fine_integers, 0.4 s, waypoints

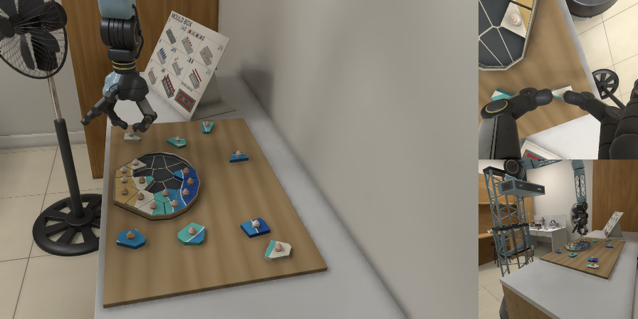R 492 378 66, -1 1 -100, -83 56 1, 17, tips 0 -21 158, 30 125 157, 0 19 160, -30 125 157. Base. Camera 441 -645 615, 30 78 -54, 94 -32 6
49230,37844,6618,14727,-27708,-175,1651,0,-2109,15834,3034,12483,15687,0,1872,16040,-3034,12464,15710,0,0,0

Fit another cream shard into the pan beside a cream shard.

49269,41546,6103,15122,-27540,-324,1668,0,-2097,15842,3034,12481,15643,0,1850,16031,-3034,12387,15744,8,0,1
